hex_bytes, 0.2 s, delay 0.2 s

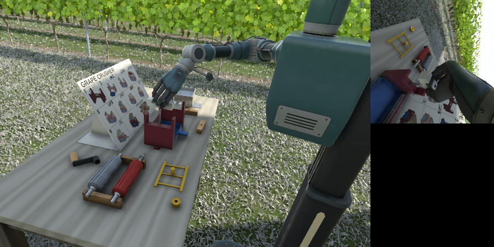R -58 346 778, -51 86 9, -18 0 -98, 20, tips 15 29 124, 21 64 125, 4 64 125, -13 63 122, -27 60 109. Base. Camera 1325, 4 48 88, 100 -8 0

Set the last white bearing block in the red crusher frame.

822806831800800800F0F800800800800800800800800800800800800800800800800800800
